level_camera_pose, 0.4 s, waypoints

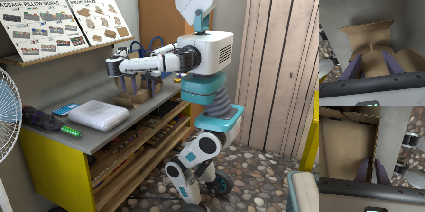R -65 599 1503, 0 100 0, 86 0 -51, 24. L -198 547 1426, 7 99 13, -87 -1 50, 70. Base. Camera 624, -1 42 91, 100 2 0
R484650626500600500586500449024 L451637607507599513413499550070 B500500500

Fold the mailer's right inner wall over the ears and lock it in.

R484647626500600500584500446026 L451639606507599512413500550070
